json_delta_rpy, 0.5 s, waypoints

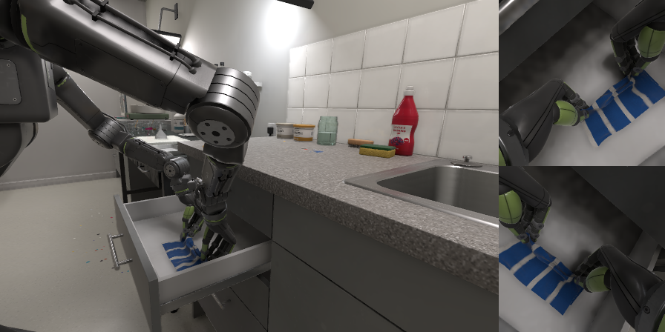R 398 -59 643, -42 13 -90, 90 19 -40, 0, tips 16 40 125, 22 52 126, 4 49 126, -12 47 122, -28 48 109. L 396 81 645, -43 -12 -89, -89 19 41, 0, tips 15 -39 125, 21 -51 126, 4 -48 125, -13 -47 122, -28 -49 110. Base. Camera 134 -647 1052, 55 80 -22, 83 -56 2

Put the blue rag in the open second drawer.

{"right": {"position": {"x": 4.8, "y": 0.6, "z": -3.8}, "rotation": {"roll": -0.3, "pitch": 0.7, "yaw": 0.0}, "thumb": {"thumb_x": 1.2, "thumb_y": 21.5, "thumb_z": -8.7}, "index": {"index_x": -1.8, "index_y": -11.0, "index_z": -4.8}, "middle": {"middle_x": 0.5, "middle_y": -7.8, "middle_z": -3.9}, "ring": {"ring_x": 0.0, "ring_y": -0.1, "ring_z": 0.0}, "little": {"little_x": 0.1, "little_y": 0.8, "little_z": 0.0}}, "left": {"position": {"x": 4.2, "y": 0.2, "z": -3.7}, "rotation": {"roll": 0.1, "pitch": 0.3, "yaw": 0.0}, "thumb": {"thumb_x": 2.5, "thumb_y": -22.2, "thumb_z": -8.7}, "index": {"index_x": -1.3, "index_y": 13.2, "index_z": -5.0}, "middle": {"middle_x": 0.6, "middle_y": 5.1, "middle_z": -2.6}, "ring": {"ring_x": 0.0, "ring_y": -0.2, "ring_z": 0.1}, "little": {"little_x": 0.0, "little_y": -0.3, "little_z": 0.0}}, "base": {"forward": 0.1, "left": 0.1, "turn_left": 0.0}}
